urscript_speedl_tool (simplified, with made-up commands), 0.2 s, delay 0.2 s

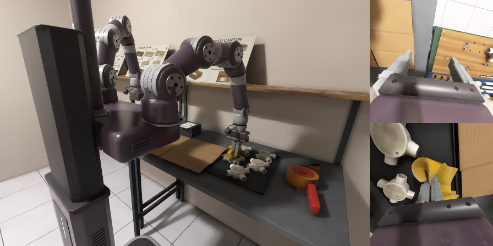R 262 404 784, -4 100 -4, -77 0 64, 7. L -297 269 1085, 0 100 0, -77 0 64, 94. Base. Camera 456, 1 30 95, 100 -2 0

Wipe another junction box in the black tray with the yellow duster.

right: speedl(in_tool([0.000, 0.000, 0.000, 0.00, 0.00, 0.00]), a=5)
right: rq_move(239)
left: speedl(in_tool([0.000, 0.000, 0.000, 0.00, 0.00, 0.00]), a=5)
left: rq_move(0)
set_base([0.000, 0.000, 0.00])
